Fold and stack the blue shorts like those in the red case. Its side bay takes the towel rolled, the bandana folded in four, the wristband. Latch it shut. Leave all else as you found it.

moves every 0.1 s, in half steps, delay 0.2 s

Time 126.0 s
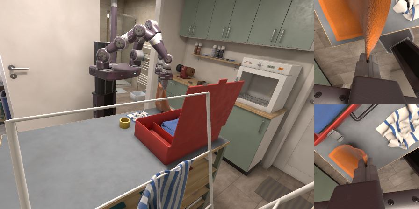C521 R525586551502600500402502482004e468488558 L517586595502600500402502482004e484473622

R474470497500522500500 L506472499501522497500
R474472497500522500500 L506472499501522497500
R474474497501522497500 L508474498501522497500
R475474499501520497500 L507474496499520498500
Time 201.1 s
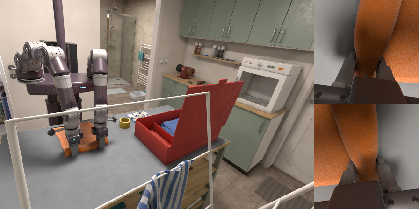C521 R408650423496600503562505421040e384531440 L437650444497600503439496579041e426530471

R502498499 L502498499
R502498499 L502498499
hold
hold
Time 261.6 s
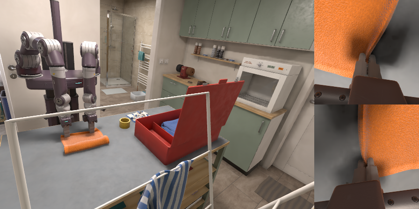C521 R382651456506600494562492422004e364526469 L413650473506600493438509578006e404526494

R508486489502502504500 L511486490504500503500
R509480487504502504500 L509480491504500504500
R507476487504500504500e519478479 L508476489504500504500e503490501
R508474489504500504500 L508474489504500504500
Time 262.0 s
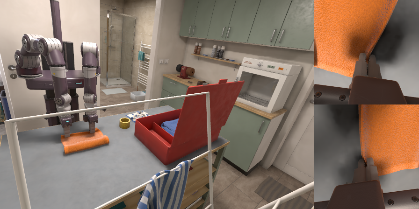C521 R384649454504600495562494422004e366524467 L415649471504600495438506578006e406525492

R512474487504500503500 L510472488504500504500
R514474484504500503500 L512472485504500503500
R517470480504500503500 L513470482504500503500
R516470478504500503500 L516470478
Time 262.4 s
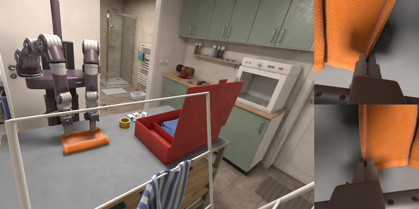C521 R386644451501600498562498422004e368520464 L417643468501600499438502578006e407522493

R518468478 L518470478
R521466474 L520466477
R521464474 L522464473
R522464473 L522464473
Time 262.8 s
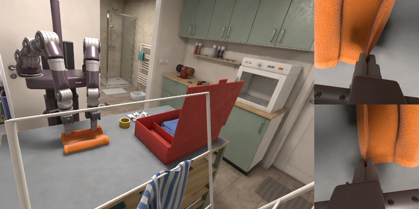C521 R390637446500600500562500422004e366517463 L421637463500600500438500578006e408519494

R522466473 L522466473
R513478482 L513478482
hold
R498498501
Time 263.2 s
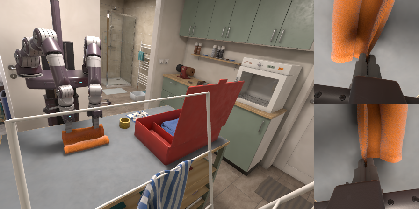C521 R395630440500600500562500422004e364514462 L426630458500600500438500578006e409517496

L499500503
hold
hold
hold
hold
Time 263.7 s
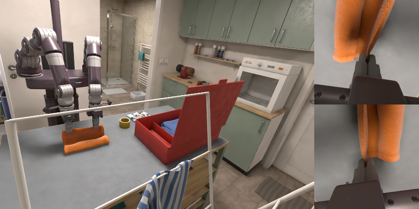C521 R395630440500600500562500422004e364514462 L426630457500600500438500578006e409517496

R510490488 L510490488
R522482473 L521482474
R528486466 L526488467
R528496466 L528500466
R526506467 L529510468
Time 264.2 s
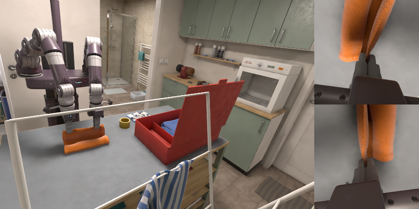C521 R398628436500600500562500422004e364515461 L429628453500600500438500578006e410517495

R526514467496500497500 L527516469497500499500
R527520469 L526520467496500497500
R527524469496500497500 L525522470496500497500
R523524470496500497500 L524524472496500497500
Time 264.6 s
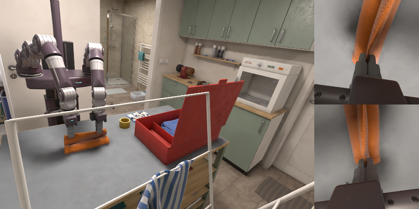C521 R404630428500600499562499421004e366521458 L435631446500600500438501578006e413525493

R522524473496500497500 L522524473496500496500
R520524477496500497500 L518524478
R514524479496500497500 L517524480496500497500
R513524482496500496500 L516524483496500497500
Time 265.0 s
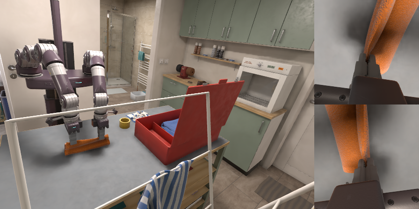C521 R410636422501600498562497422004e367531456 L440636439502600498438503578006e414535491

R514524484 L512524485496500496500
R512524485496500497500 L511524486
R509522487496500497500 L509522487496500497500
R508520489496500497500 L508520489496500497500
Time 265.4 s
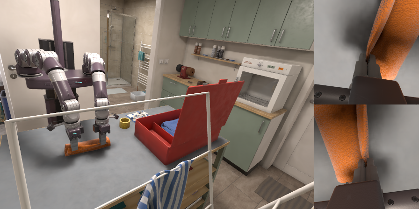C521 R413642417503600496562495422004e368539454 L443642435504600496438506578006e415545490

R507518492496500497500 L507518492496500497500
R503512496
hold
hold
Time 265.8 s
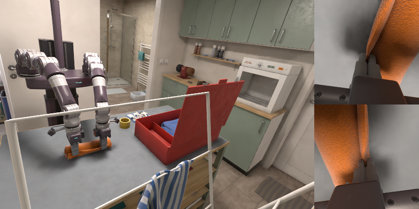C521 R415646415505600493562492422004e369546454 L445646433505600494438508578006e416553490

hold
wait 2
R500502500499500498500 L500502500497500499500
R502504499496500497500 L502504499496500497500
R502506499496500496500 L502506499496500496500
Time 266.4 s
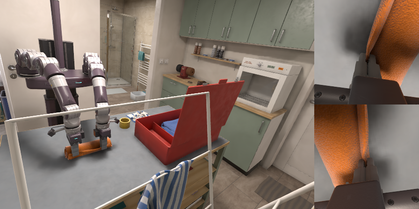C521 R415646415505600493562492422004e369546453 L445646433505600494438508578006e416553490

R502508499496500496500 L502508499496500496500
R501508497496500496500 L502506499496500496500
R503506496496500497511 L502506499496500497509
R502502495496500497500 L503502496496500497500
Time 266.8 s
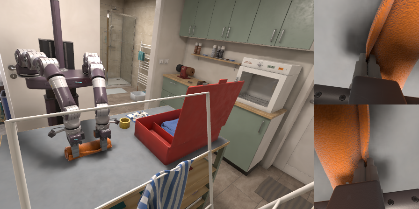C521 R415648414507599491562489422004e369547454 L446648432508599491438512578006e416553490

R504500494496500497507 L504500496496500497509
R505496493496500497500 L506498495
R504498496496500497508 L504498496496502497507
R504496496 L504496496
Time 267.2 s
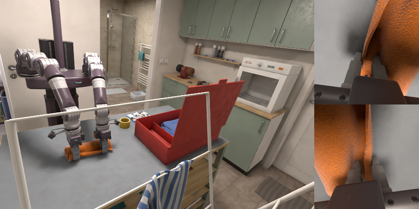C521 R416649413509599489561485422022e369548453 L447649431509599489439515577022e416554490

R504496496497500499500 L503496496496500497500
R505498493496500497500 L505498493
R506498490496500497500 L506498490496500497500
R508498489496500497500 L510498488496500497500
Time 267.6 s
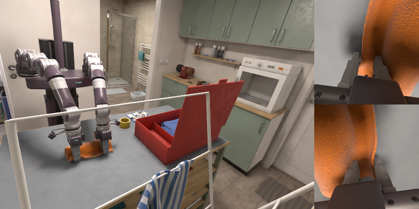C521 R418649411510599487561483423030e369549453 L448648429511599486439517578029e416554490

R512498487496500496500 L512496487496500496500
R514496484496500496500 L512498485496500496500
R513494482494500496500 L515496481494500496500
R511492486496500496500 L512494485496500496500
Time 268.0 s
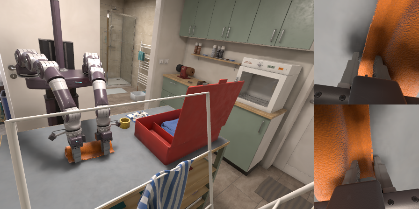C521 R420649409513598484561480423030e369551453 L450649426513598484440520577029e416559491

R508488489496500497504 L507486492496500497505
R504476494 L502476499
R502466499500500500506 L501466502500500500505
R499460503503500501500 L499460503503500501500
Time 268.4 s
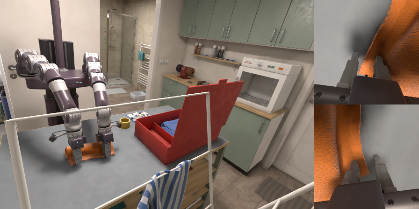C521 R423648405515597481560476424034e368554453 L453647423515597481440524576034e415566492

R498460501503500501504 L497460504503500501505
R496466504504500503500 L495464507501500502500
R493472508504500503505 L494470510502500504505
R490476512504500503500 L491474513504500503500
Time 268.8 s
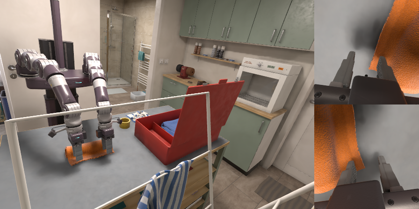C521 R423640404514597482560477424044e368548453 L453640422514597482440523577044e416560491

R488476515504500503504 L487476518504500503504
R485478519504500503500 L483476520504500503500
R483480520504500504504 L483480520506500504503
R483484520 L482484522506500504500
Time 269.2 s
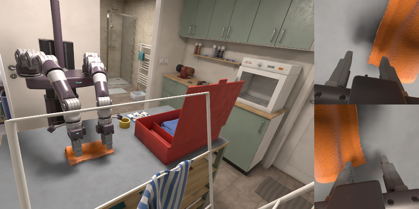C521 R422635406512598485561480423053e368542453 L452635424512598484440520577053e416550490

R483486520504500503503 L484486522504500504503
R485488519504500504500 L484486522
R487490518 L485490519504500503500
R490494512 L490494512
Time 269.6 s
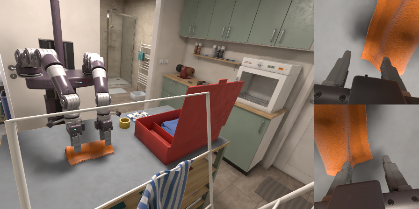C521 R418632410510599487561484423060e368536454 L449632428510599487439516578059e416542490

hold
hold
hold
hold
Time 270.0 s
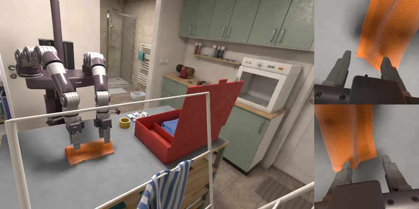C521 R417631412509599489561486422060e367533455 L447631430509599489439514578059e415539491

hold
R499496503
hold
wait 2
R484492499503506501500 L494496505499500503503
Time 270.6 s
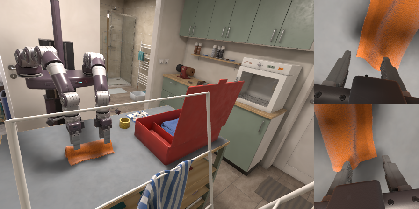C521 R417631412509599489561486422060e367533455 L447631430509599489439514578059e415539491

R470486499503510501500 L487496506499500503507
R462482499503514501500 L483496506499500503500
R459482498504516503500 L482496509500500504505
R457482499504516503500 L482496509498502505500
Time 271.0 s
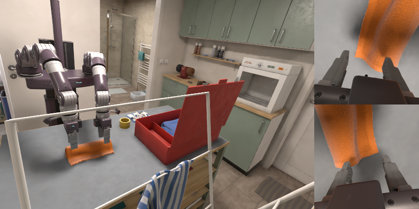C521 R413629412508599490558487419060e366531454 L446630431507599489439513578066e415538491

R455480500504518503500 L483498506498502505504
R453480501504518504500 L481498507498500505500
R450480503506520504500 L479498508498502505505
R449480505505520502500 L480496505496502506500
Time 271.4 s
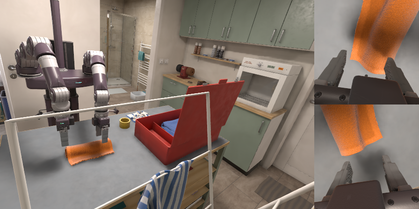C521 R404625411505599491547490412060e362524453 L442630432504599488439512578075e415535491

R449480505504522503500 L479498506497502508503
R453480508504524503500 L479498506497502508500
R454482510504528503500 L478502505499502507500
R452482511504530503500 L478504505499502507500
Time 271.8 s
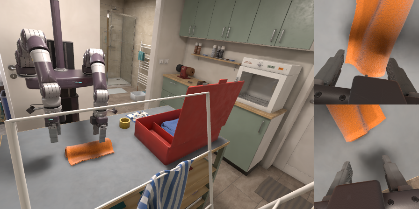C521 R394621412503600494533494406060e357516452 L438630433498599486439510579083e414532492

R451484514503530501500 L478506505497502508505
R452484515502530499500 L478506505497502508500
R451484518503532501500 L477508503497502508503
R453482517503532501500 L479508502496502506500
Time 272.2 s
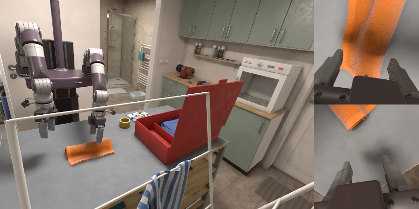C521 R383618415501600496511496401060e352510452 L433632433493599485440508580088e414532492

R454484519503530501500 L481510503496502506500
R456486520503528501500 L483510502497502508500
R457488522503528501500 L487512500497502508500
R462488522503528501500 L490512498498502505500
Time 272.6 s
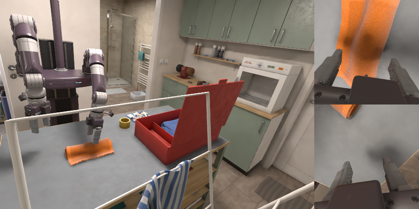C521 R374615418500600497488497401060e347503454 L429634433488598483441506581091e414532492

R462488523503528501500 L490514498499502503500
R464490522502526499500 L490514498499502503500
R467492523502524499500 L493516499499502503500
R470492524503522501500 L495516498499500503500
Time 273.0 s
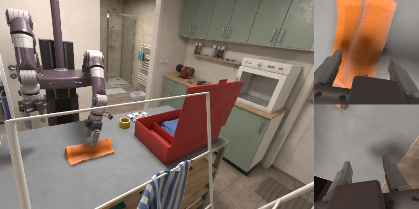C521 R365613423500600499467499405060e342498455 L427637433484597483442505581091e414536491

R473492522501520502500 L496516500499500503500
R477494521501518502500 L496516500499502503500
R480494519503516501500 L497512499
R487496513502510499500 L498508501
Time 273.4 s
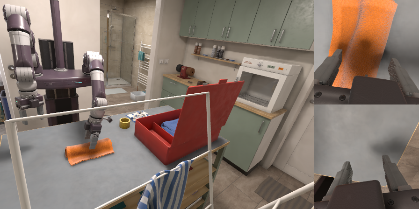C521 R359611427500600499453499412060e339494457 L426641432481597483443503582091e414540490

hold
hold
hold
hold
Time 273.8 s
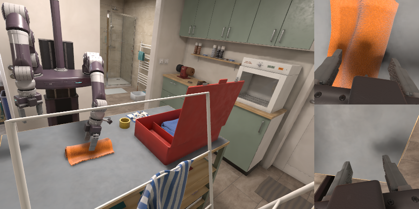C521 R357611429500600500447500415060e337493458 L425643432481597483443503582091e414542490

hold
R501498502
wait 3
Re498508505 L500506500
L500514500498502501500
R499498503 L499518503498504501500
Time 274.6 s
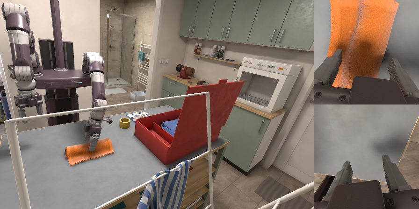C521 R357611429500600500447500415060e337493458 L425643432481597483443503582091e414542490

L499516503500504500500
L499518503
L501516502500502500497
hold
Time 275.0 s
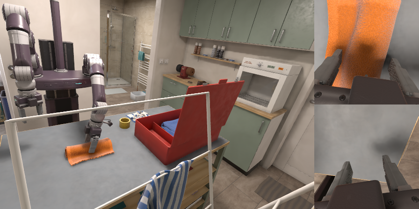C521 R357611429500600500447500415060e337494459 L425647432480597483445503583091e415546490

L501502502497500499497
hold
L499498503500500500497
hold
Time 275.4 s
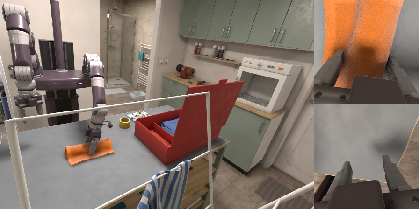C521 R357611429500600500447500415060e337494459 L426649431480597483446504584085e415549490

L499498503500500500497
hold
L499498503499500498497
hold
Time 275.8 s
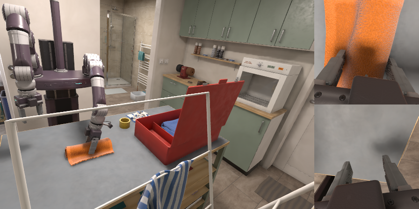C521 R357611429500600500447500415060e337494459 L426649431480597483446504584079e415549490

L499498503500500500497
hold
L500498500498500501497
hold
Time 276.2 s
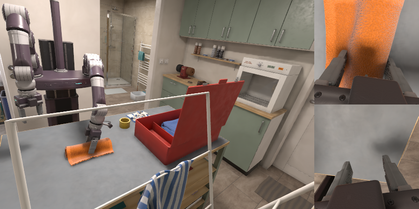C521 R357611429500600500447500415060e337494459 L426649431481597483446504584073e415549490

L499498503499500498497
hold
L499498503500500500497
hold
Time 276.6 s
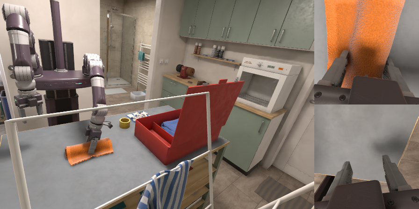C521 R357611429500600500447500415060e337494459 L426649431481597482446505584067e415548490

L501498502500500500497
L501496502
L499496503500500500497
hold
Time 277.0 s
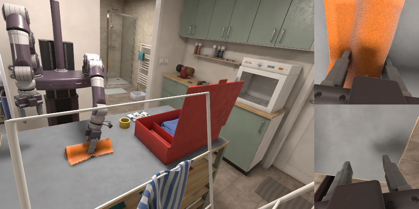C521 R357611429500600500447500415060e337494459 L426649431481597482446505584062e415549490

L499498503500500500497
hold
L499498503500500500497
hold
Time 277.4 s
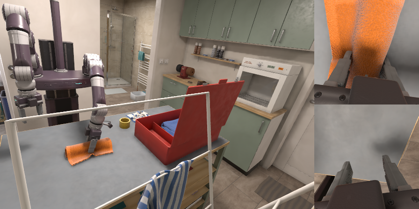C521 R357611429500600500447500415060e337494459 L426649431481597482446505584056e415548490

L499498503498500501497
hold
L499498503500500500497
hold
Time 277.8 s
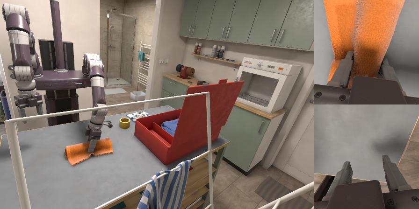C521 R357611429500600500447500415060e337494459 L426649431481596482446505584050e415548490

L499498503500500500497
hold
L501498502499500498497
hold
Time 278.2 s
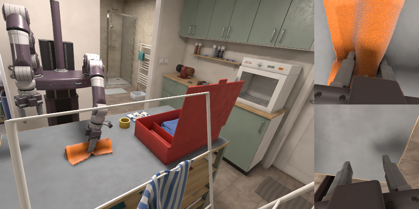C521 R357611429500600500447500415060e337494459 L426649431481596482446505584044e415548490

L499498503500500500497
hold
L499498503500500500497
hold
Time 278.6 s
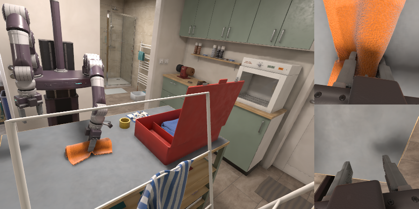C521 R357611429500600500447500415060e337494459 L426649431481597482446505584039e415548490

L498498501500500500497
hold
L499498503500500500497
hold
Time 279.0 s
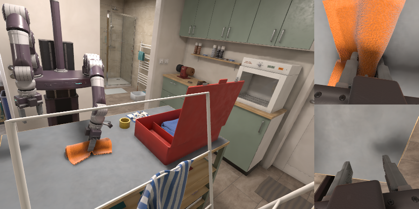C521 R357611429500600500447500415060e337494459 L426649431481597482446505584033e414548490

L499498503498500501497
hold
hold
hold
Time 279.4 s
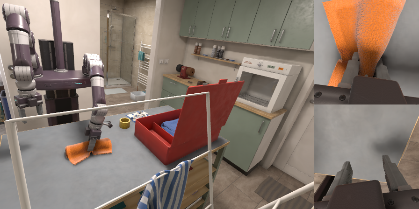C521 R357611429500600500447500415060e337494459 L426649431481596482446505584029e415548490

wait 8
L501484502
L501466502500498500500
L499456503500498500497
L499452503500498500496
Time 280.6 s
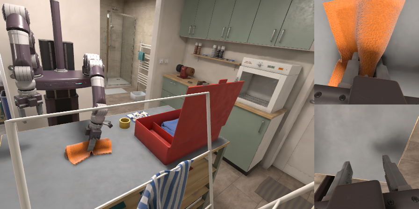C521 R357611429500600500447500415060e337494459 L426648431481596482446505584028e415547490

L499448503500496500509
L499448503502494499497
L502448504502492499500
L504450504501490502500
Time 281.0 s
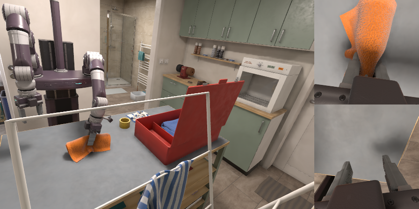C521 R357611429500600500447500415060e337494459 L426638431481596481444505583027e414538491

L506452508501488502500
L507456510501488502500
L508460512500490500500
L510464511500490500500
